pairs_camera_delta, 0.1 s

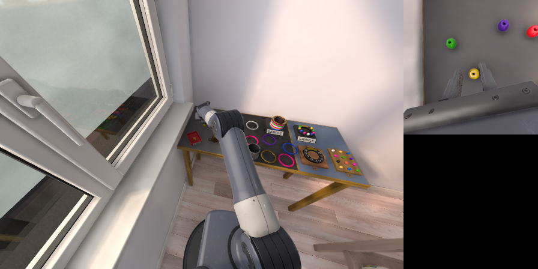R 16 -100 994, 2 19 98, 100 2 -3, 34. Camera 733, 0 -66 -75

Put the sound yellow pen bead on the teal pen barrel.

position x=+0 y=+11 z=+12
